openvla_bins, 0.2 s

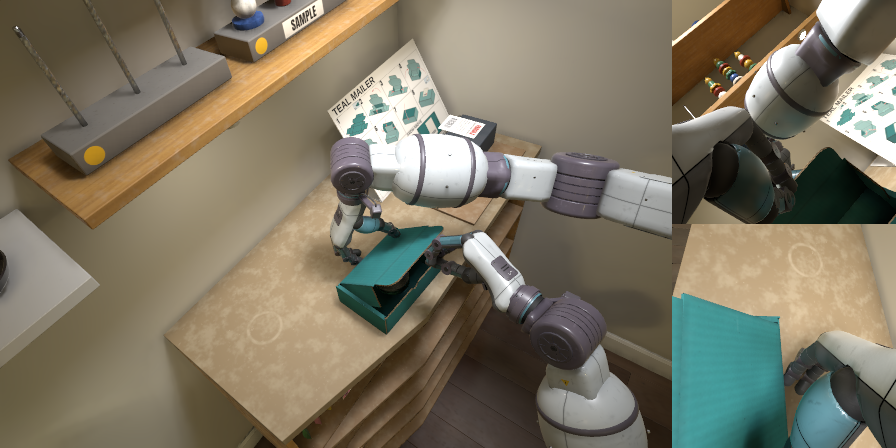R 90 49 975, 64 37 67, -74 54 41, 90, tips 22 3 153, 30 114 154, 6 113 155. L 199 68 799, -55 9 83, 35 93 13, 0, tips 21 -52 152, 30 -64 154, 6 -61 153. Base. Camera 1722, -14 -66 -74

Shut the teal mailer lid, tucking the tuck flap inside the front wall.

128 128 128 128 128 128 193 129 127 127 128 128 128 128 128 128 131 119 127 138 134 104 0 127 138 132 128 121 131 127 124 130 128 128 128
